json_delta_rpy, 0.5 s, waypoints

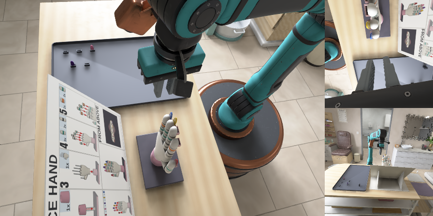R 604 147 294, 0 1 -100, 99 10 0, 18. Camera 723 382 692, -23 -42 -88, -96 26 12

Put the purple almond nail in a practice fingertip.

{"arm": {"position": {"x": 83.7, "y": -145.7, "z": -69.8}, "rotation": {"roll": -0.6, "pitch": -0.2, "yaw": 35.0}}}
